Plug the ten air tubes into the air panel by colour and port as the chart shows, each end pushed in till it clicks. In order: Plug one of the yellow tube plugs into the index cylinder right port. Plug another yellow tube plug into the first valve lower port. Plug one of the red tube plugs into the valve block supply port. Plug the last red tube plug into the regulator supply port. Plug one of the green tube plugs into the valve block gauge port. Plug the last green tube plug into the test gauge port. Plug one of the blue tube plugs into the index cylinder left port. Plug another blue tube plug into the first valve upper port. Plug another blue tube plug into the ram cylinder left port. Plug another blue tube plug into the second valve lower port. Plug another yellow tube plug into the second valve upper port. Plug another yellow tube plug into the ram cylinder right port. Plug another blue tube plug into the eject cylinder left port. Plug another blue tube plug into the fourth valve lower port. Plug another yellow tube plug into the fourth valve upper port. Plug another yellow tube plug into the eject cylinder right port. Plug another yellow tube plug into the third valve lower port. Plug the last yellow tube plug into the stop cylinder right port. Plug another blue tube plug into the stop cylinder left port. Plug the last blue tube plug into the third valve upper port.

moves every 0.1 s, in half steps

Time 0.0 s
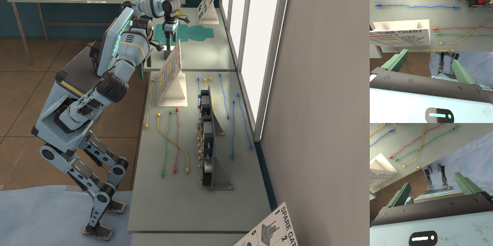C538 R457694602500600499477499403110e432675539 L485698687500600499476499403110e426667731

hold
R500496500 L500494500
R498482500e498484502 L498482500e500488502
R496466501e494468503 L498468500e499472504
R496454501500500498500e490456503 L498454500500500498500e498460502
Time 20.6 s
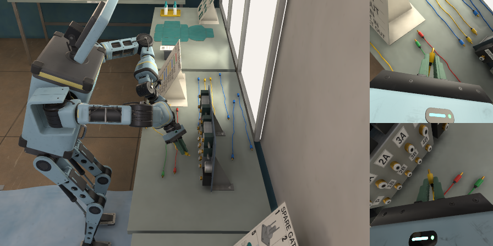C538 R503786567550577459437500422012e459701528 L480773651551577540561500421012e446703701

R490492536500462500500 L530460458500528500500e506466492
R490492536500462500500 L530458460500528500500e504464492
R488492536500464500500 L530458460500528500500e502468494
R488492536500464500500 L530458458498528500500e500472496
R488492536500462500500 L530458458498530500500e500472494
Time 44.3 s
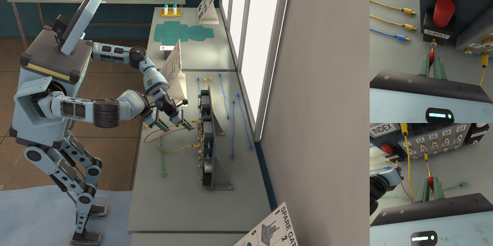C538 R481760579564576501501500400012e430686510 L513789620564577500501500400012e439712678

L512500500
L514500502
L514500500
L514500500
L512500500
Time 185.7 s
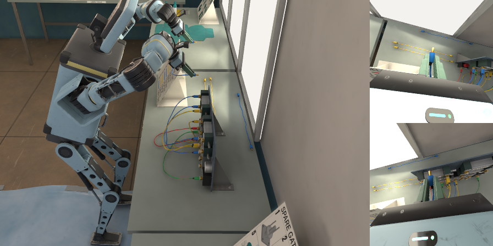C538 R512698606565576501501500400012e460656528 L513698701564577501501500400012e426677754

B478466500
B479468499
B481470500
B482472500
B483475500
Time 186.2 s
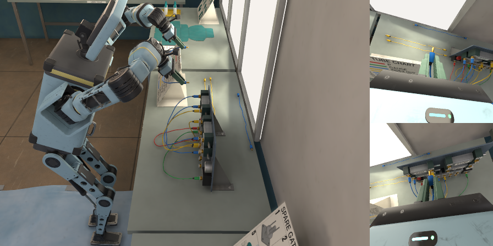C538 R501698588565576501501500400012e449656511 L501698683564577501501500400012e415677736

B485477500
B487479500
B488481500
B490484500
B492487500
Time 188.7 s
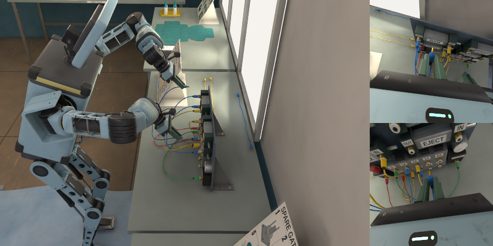C538 R497754557564576500501500400012e448686486 L502715608564576501501501400012e443666679

R506590476 L454516412e520490428
R510584476 L454510410498500500500e518492420
R510584478 L456512412e514494418
R518578482 L456514412e510494416
R524572486 L456514414
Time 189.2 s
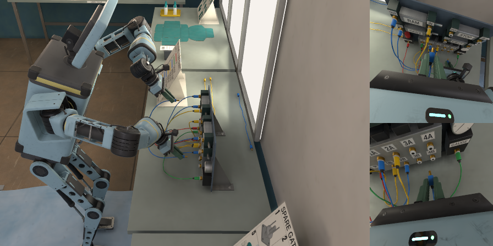C538 R500780551564577500501500400012e450700485 L488720582564577501501500400012e448664657

R530554494 L460508422
R526544498 L466512436500502500500
R522524500 L476506452
R514514500 L484504466
L490502484
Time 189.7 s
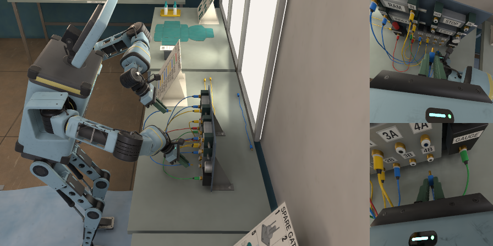C538 R506790550564577501501500400012e451707488 L481722566564577500500500400012e448665641

R502502500 L496502496
hold
hold
hold
hold
hold
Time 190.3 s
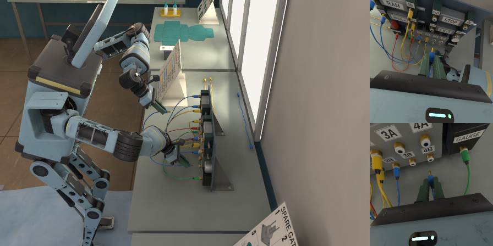C538 R507791550564577501501500400012e451707488 L480722565564577500500500400012e448665641

R510496496
R520494490e502490502
R524496490 Le496494496
R520498492
R514500496
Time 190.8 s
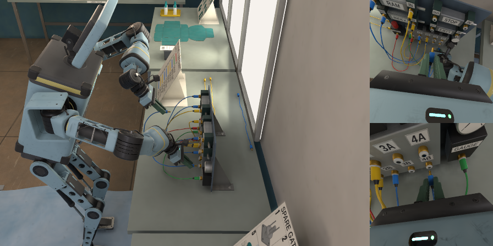C538 R511790548564577501501500400012e451706488 L480722565564577500500500400012e448664641

R512498498
R512500500
R512500500
R514500500
R516500500
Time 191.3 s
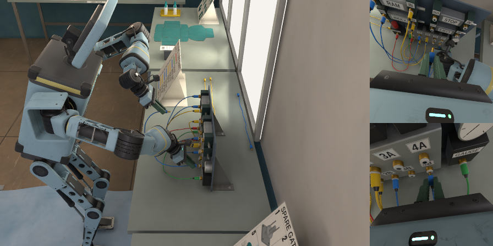C538 R514790548564577501501500400012e451706489 L480722565564577500500500400012e448664641

R514498500
hold
hold
R522496498500500496500
R532494498500500494500
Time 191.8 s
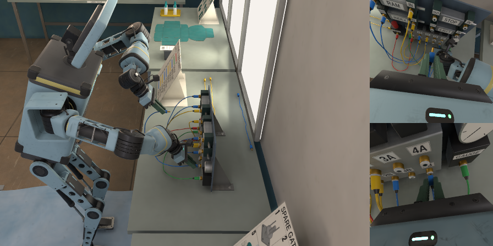C538 R515790548563577501501500400012e452706490 L480722565564577500500500400012e448664641

R536492496500500492500
R542490496500500490500e504498510
R548490496
R550488494500502488500
R548488494 L508504500
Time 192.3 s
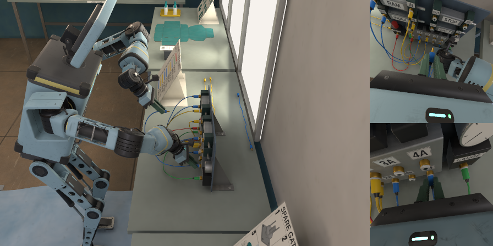C538 R517790548563578501501500400012e452706491 L479722565564576500500500400012e448664641

R540488496
R522494498500502492500
R506502500500502496500
R502502502
R502502502
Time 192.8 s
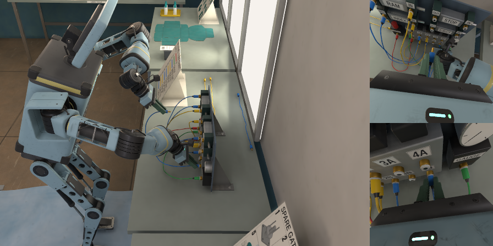C538 R517790548564577501501500400012e452706490 L480722565564577500500500400012e448664641

R502502502500500498500
hold
R502502502500500498514
hold
hold
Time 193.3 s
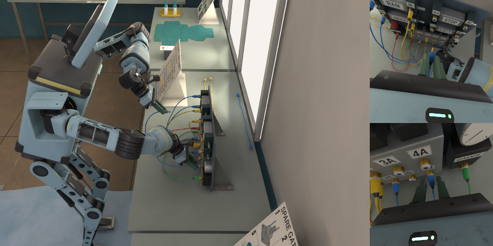C538 R517790548564577501501500400026e452707490 L480722565564577500500500400012e448664641

hold
R498498500 L502500500
R492490500 L516508500
R484480500 L534518500
R472468498e494472484 L554528500
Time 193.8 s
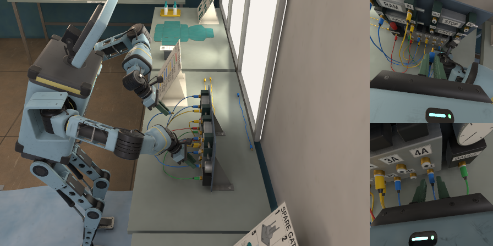C538 R514788548565576501501500400026e451706489 L485725565564577500500500400012e449666641

R460458492 L568536500
R452464466 L574540500
R450480442 L576542500e512534490
R458494434 L574546498
R468502440 L566552498
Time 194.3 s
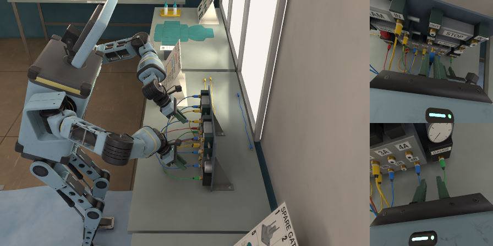C538 R503781538565576501501500400026e444700476 L503735565564577500500500400012e452676639

R476508452 L540566502
R484506466e472516466 L514570500
R490502482498500500500e482514478 L496564498
L488550498
L490534500500498500500
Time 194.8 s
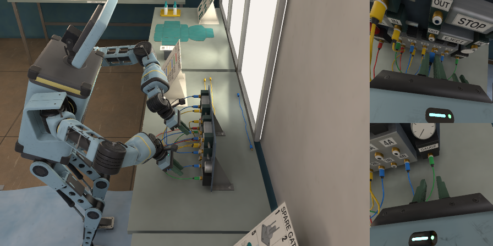C538 R499782530565576500501500400026e438702468 L507753565564577500501500400012e455686637

L494520502e500504494
hold
L498502500
hold
hold
hold
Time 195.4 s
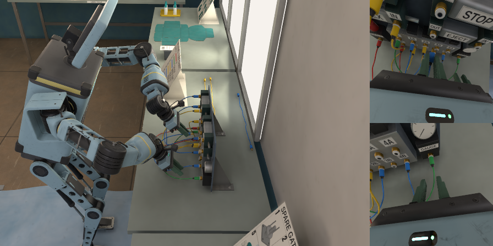C538 R499782530565576500501500400026e438702468 L507754565564577501501500400012e455687636

L512498504
L522498508
L524498508
L520500504
L516500502
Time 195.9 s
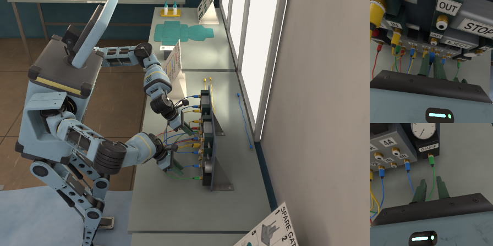C538 R500782530565576500501500400026e438702468 L512754567564577501501500400012e455688637

L512500500
L512498500
L512498500
L514500500
L514500498
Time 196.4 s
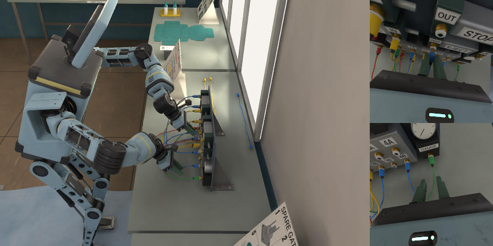C538 R499782530565576500501500400026e438702468 L515754567564577501502500400012e455689636

L512500498
hold
hold
L522500502500502496500
L532498506500502494500
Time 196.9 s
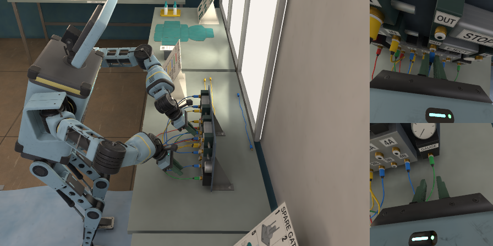C538 R499782530565576500501500400026e438702468 L516754567564577501501500400012e455690636

L538496510500500492500
L544496512e498496500
L550494514500500490500e500498498
L554494514
L550494514
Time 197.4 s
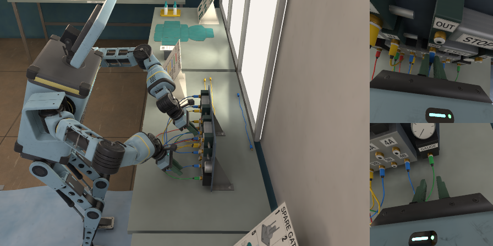C538 R499781530565576500501500400026e438702468 L518754567563577499499500400012e455690636

L542494514500496490500
L522498506500496494500
L502502500500496496500
L496502498
hold
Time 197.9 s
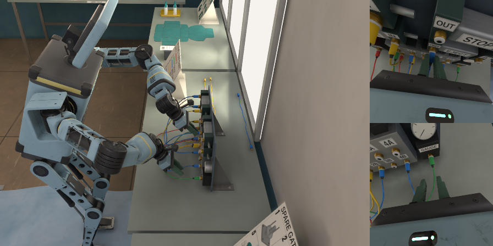C538 R500782530565576500501500400026e438702468 L518754567565576500501500400012e455690636

hold
hold
L498502500500500502500
L498502500500500502514
hold
L498500500
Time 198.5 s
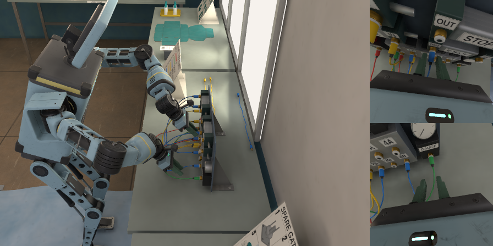C538 R499782530565576500501500400026e438702468 L517754567565576500501500400026e455690635

hold
R500492496500504500500 L496494500
R498476490500510500500 L486484500
R494454484500516500500 L474468500
R492438478500524500500 L462454500e494458508
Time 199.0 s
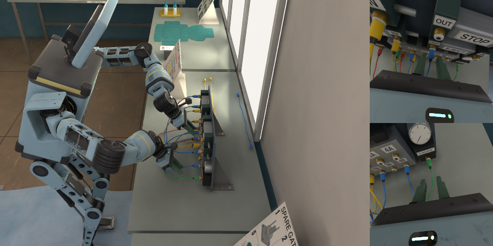C538 R499778529564576497496500400026e437700467 L515752567564577500501500400026e455687637

R490428472502528500500e490462494 L452440508500496500500
R488424470502530500500 L446430524500492500500
R490420470500532500500 L454434550500486500500
R488422470500532500500 L474450582500476502500
R490422472500532500500e492462500 L488464602500468502500e490466562
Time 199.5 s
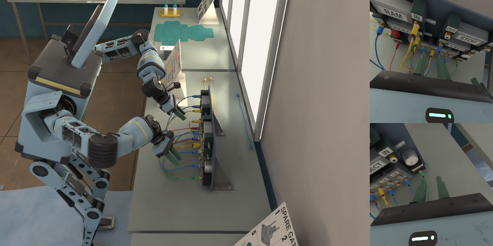C538 R496756520561576478466500406026e434691465 L502735577564577507512500401026e452674647

R490426474500532502500e496460504 L494468608500466500500e488468564
R488428478500532502500e498464508 L494470610502466500500e486474564
R486432482500532500500e500468510 L494472612502466502500e484478566
R486440486500532500500e504470516 L492472610500466502500e482480564
R488444492500532500500e508470520 L492470608500464500500e480482562
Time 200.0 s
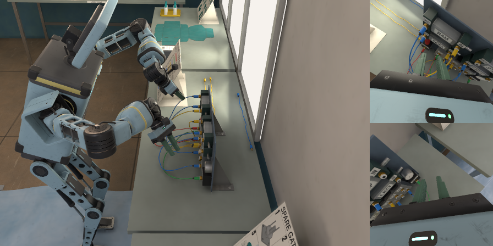C538 R493737514551577462440500420026e433681466 L500726607558577527542500409026e448667664

R488450496500532500500 L492474606500464500500e478484558
R488456500500532500500 L492480602502464500500e478488554
R488460506500530500500e516470532 L492480596502464500500e480492546
R488466512500530502500e514462538 L490484588500462502500e482494540
R486468516500532500500e512454542 L490486580500462500500
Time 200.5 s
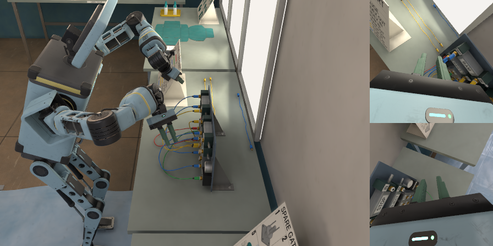C538 R490725515538577448419500441026e436673474 L497720633546577545570500428026e442664678

R486474518500532500500e512456546 L488494572502462500500
R486480524500532500500e512458548 L488496564502464500500
R486488528500532500500e514462556 L488500558500464500500
R488488532500530500500e512462558 L490502552500462500500
R486490534500530502500e510466558 L488506548500462500500
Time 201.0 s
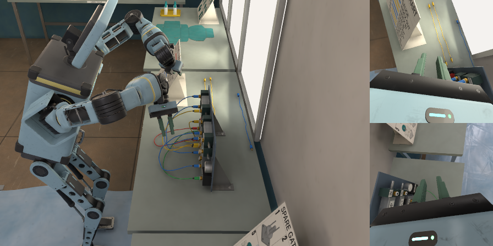C538 R486720521521577439405500468026e439662488 L494720651527577558590501457026e440665684

R486490536500532500500e510474556 L488504542500464500500e496490500
R486494536500532500500e512484552 L488508542502464500500e494488498
R488490532502528500500e506478550 L490504538502466500500e496494500
R488494528502524500500e504482542 L490506534500470500500
R490494524500520500500e504490532 L492504526500476500500
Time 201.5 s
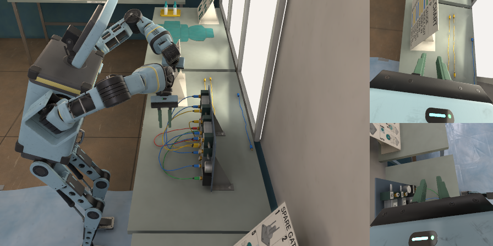C538 R482718530503577436400500495026e441655502 L491721661507576564599501488026e439664685

R494498518500516500500 L494504518500482500500
R496498510500510500500 L496504512500490500500
R498498504 L498500504500496500500
hold
hold
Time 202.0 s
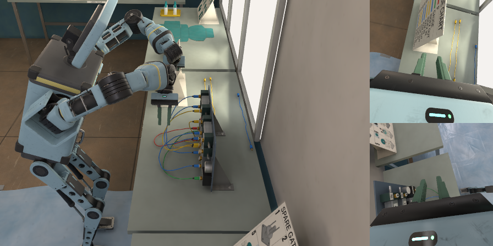C538 R481717533498577436400500503026e442655505 L490722664501576564600501497026e439665685

hold
hold
hold
R500502498
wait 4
B501503500
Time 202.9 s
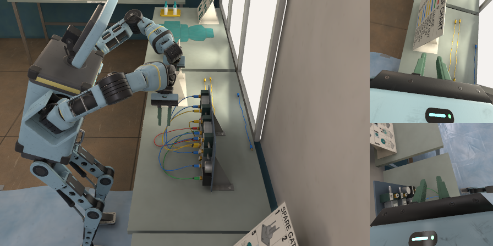C538 R481718532498577436400500503026e442655505 L490722664501576564600501497026e439665685

B503506500
B505510500
L502502504 B506513500
B508516500
B510519500
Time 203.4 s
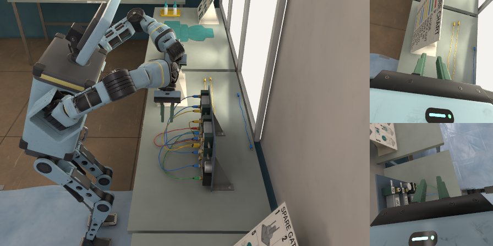C538 R484718539498577436400500503026e445655511 L493722671501576565600501497026e442665691

B511522500
B512524500
B513526500
B514529500
B515531500
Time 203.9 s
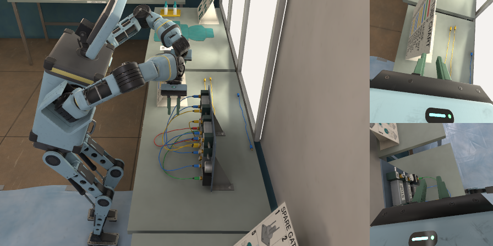C538 R491718553498577436400500503026e451655524 L500722685501576565600501497026e448665705

B516533500
B517535500
B518537500
B519537500
B519538500
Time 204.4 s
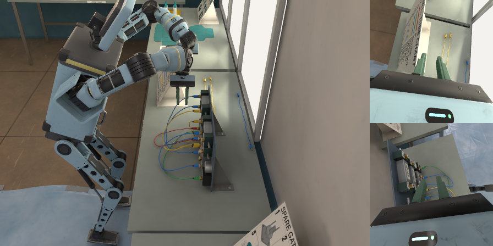C538 R501718573498577436400500503026e461655544 L509722705501576564600501497026e458665724

B519539499
B519539499
B519539500
B519539500
B519539500
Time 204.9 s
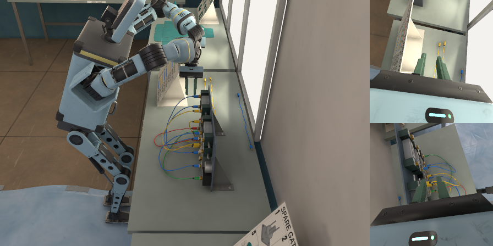C538 R511718595498577436400500503026e471655565 L520722726501576564600501497026e468665746

B519538500
B519537500
B518535500
B517534500
B515532500
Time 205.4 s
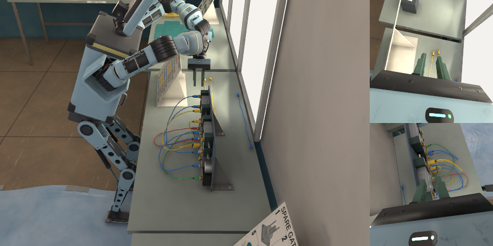C538 R521718614498577436400500503026e481655585 L529722746501576564600501497026e478665766

B514530500
B514528500
B513526500
B511523500
B510520500
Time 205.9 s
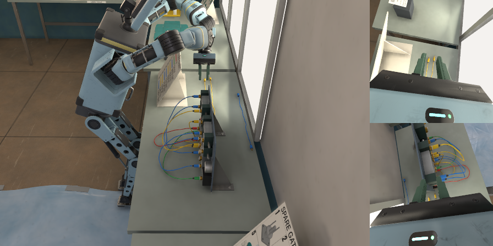C538 R527718629498577436400500503026e488655600 L536722761501577564600501497026e485665781

B509517500
B507514500
B505511500
B504508500
B502504500
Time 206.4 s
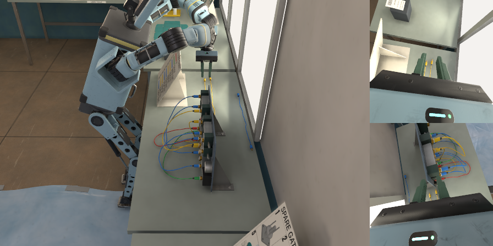C538 R530718635498577436400500503026e491655607 L539722767501577564600501497026e488665788

hold
hold
hold
hold
hold
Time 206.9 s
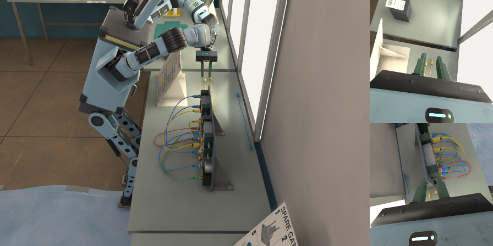C538 R530718635498577436400500503026e491655607 L539722767501576564600501497026e488665788

L500522500
L500544500
L500568500
L500582500
L500594500e520538494
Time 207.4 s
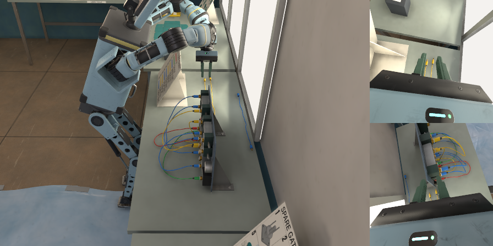C538 R530718635498577436400500503026e491655607 L539738767501576564600501497026e492671788

L500598500
L500600498
L500600500
L500600500e518550490
L500598500498502498500
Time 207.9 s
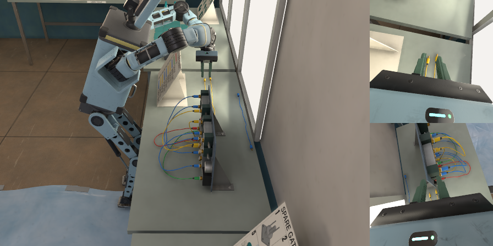C538 R530718635498577436400500503026e491655607 L539763767501576565600501497026e497685785

L500594500e514570496
L500586500e510570498
L498574500
L500558500e506546492
L500538500e500538500
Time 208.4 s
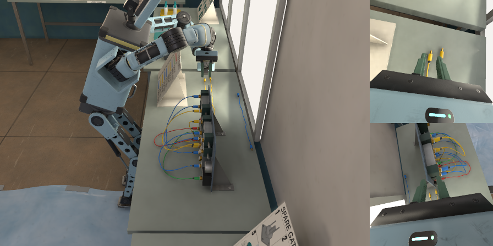C538 R530718635498577436400500503026e491655607 L539785767502577564600500497026e500700784

L500522500e498528504
L500510500
hold
hold
hold
hold
